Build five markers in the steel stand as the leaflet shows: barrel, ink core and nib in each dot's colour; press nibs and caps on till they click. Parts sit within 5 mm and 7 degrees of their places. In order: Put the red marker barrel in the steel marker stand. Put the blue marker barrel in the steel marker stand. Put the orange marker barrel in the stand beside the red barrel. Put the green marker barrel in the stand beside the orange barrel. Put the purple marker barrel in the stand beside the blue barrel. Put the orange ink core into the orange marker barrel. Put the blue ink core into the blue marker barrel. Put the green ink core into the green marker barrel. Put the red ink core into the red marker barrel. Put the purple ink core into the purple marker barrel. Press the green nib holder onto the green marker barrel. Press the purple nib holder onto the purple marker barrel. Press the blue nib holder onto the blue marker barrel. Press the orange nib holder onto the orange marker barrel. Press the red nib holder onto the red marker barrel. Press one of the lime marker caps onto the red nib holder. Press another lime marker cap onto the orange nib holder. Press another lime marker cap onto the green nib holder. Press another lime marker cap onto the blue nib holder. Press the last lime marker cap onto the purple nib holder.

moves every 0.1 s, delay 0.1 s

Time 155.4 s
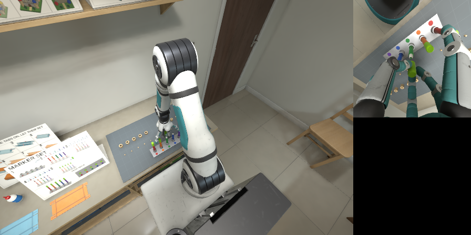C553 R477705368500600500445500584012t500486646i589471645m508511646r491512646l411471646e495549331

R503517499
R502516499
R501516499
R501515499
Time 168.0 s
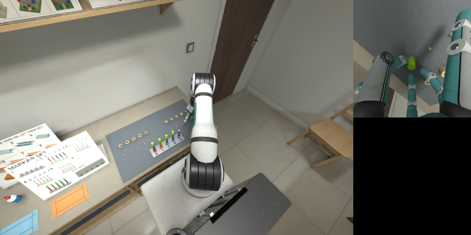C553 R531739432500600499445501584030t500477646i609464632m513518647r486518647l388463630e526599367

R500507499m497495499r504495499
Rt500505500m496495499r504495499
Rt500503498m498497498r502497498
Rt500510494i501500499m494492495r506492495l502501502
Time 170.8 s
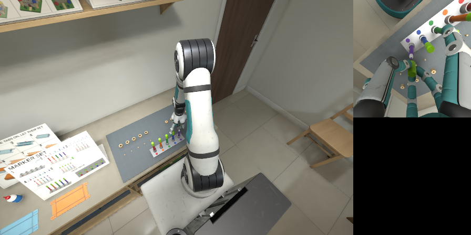C553 R501704383500600500445500584011t500486645i589471645m508511646r492511646l400468640e509550337

hold
R501506499
R502513499
R502517499
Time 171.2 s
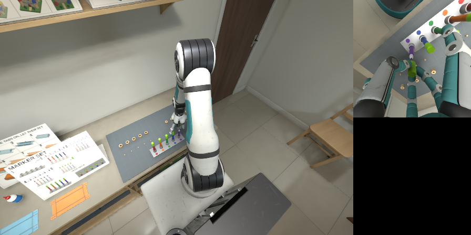C553 R501706383500600500445500584011t500486645i589471645m508511646r492511646l400468640e509552339

R501517499
R501516499
R501514499
R501512499
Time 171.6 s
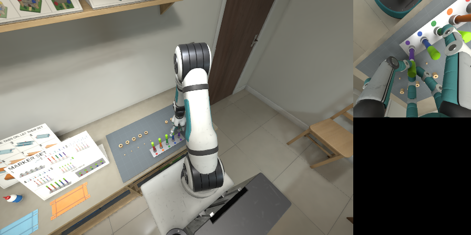C553 R501713383500600499445500584011t500486645i589471645m508511646r492511646l400468640e508557344

R501510499
R501507498
hold
hold
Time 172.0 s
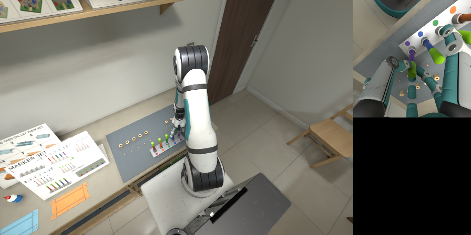C553 R501715383500600500445500584011t500486645i589471645m508511646r492511646l400468640e508559346

R500501498t500512493m493490493r507490493
R501498498t500504498m498496498r503496498
R501498499t500500499m500501500r500501500
R501499499t500500499m500501500
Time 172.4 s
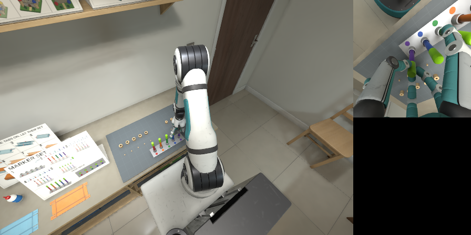C553 R501715383500600500445500584013t500485646i589471645m508511646r492511646l400468640e508558345

Rm500501500r500501500
Rt500500499m500501500r499501500
Rt500498500m502502500r498502500
R500498499t500492500i508498496m505507499r495507499l496499497
R500489499t500489501i513496493m507509500r493509500l493498495
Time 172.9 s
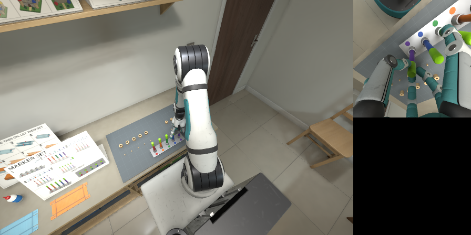C553 R501715383500600500445500584021t500481645i591470644m510514646r489515646l399468640e508558344

R500478498t500487501i513496492m508511501r493510501l493498495
R496468493t500490501i513496491m507509501r494509501l494498495
R490464488t500495501i511496492l496498496
R483467481i508497493l495498495
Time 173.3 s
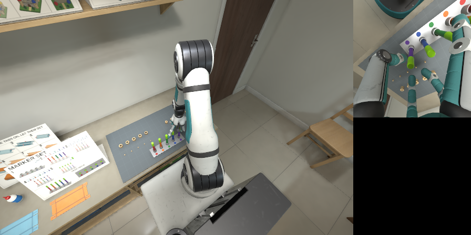C553 R499703380500600500445500584048t500468647i608465634m519525646r482525647l392465634e508549335

R477472475i505498496l495498496
R475476472
R475478471
R477482474
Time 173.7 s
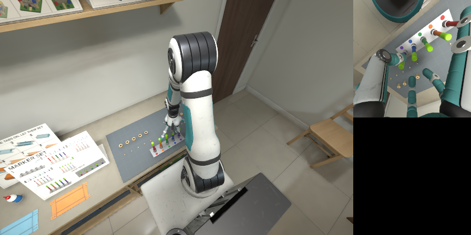C553 R489692369500600500445500584050t500467647i613463629m519526646r481526647l388464630e505541321

R481485478
R487488484
R492491490
R497495496
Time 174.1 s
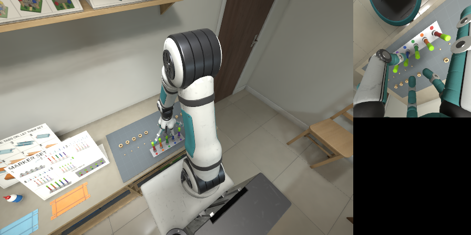C553 R482687362500600500445500584050t500467647i613463629m519526646r481526647l389464630e504537314

R500498499
hold
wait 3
R502499500
hold
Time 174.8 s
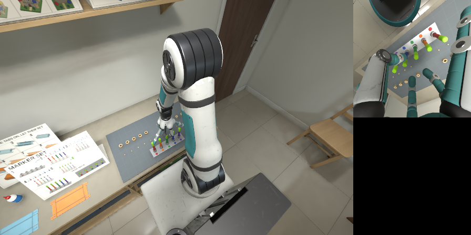C553 R482686362500600500445500584050t500467647i613463629m519526646r481526647l389464630e504537313

hold
hold
hold
hold
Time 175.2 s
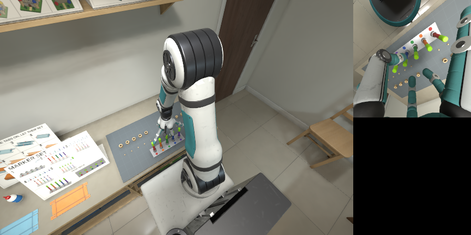C553 R482686362500600500445500584050t500467647i613463629m519526646r481526647l389464630e504537313

hold
hold
hold
hold
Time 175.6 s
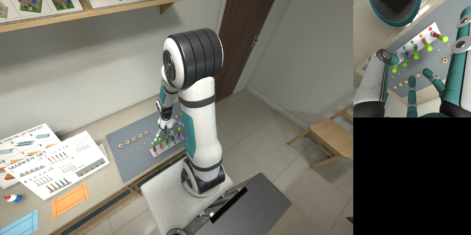C553 R482686362500600500445500584050t500467647i613463629m519526646r481526647l389464630e504537313

done
